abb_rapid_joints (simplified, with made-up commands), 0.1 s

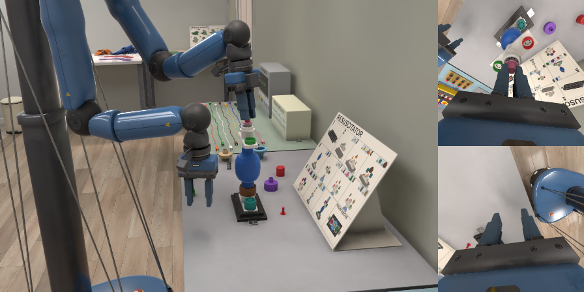R joints 15 -3 102 0 -100 -99, 408 -303 111, 0 0 -100, -99 11 0, 40. L joints -37 35 82 1 -107 -7, 536 -135 294, 13 -12 -98, 70 72 0, 14. Torso joints 816. Base. Camera 532 -1345 623, -6 94 -33, 100 6 -3
T_ROB_R: MoveAbsJ [15.0,-2.6,102.5,0.2,-100.0,-98.6], v10, fine, tool0;
T_ROB_R: g_MoveTo 39.8;
T_ROB_L: MoveAbsJ [-37.1,34.6,82.5,1.1,-107.1,-6.8], v10, fine, tool0;
T_ROB_L: g_MoveTo 14.3;
Set_torso [815.9];
Set_base [0.0,0.0,0.0];

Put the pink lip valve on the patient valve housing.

T_ROB_L: MoveAbsJ [-37.2,33.9,81.6,1.1,-105.6,-6.8], v80, fine, tool0;
T_ROB_L: g_MoveTo 9.5;
Set_base [0.2,-0.2,0.0];
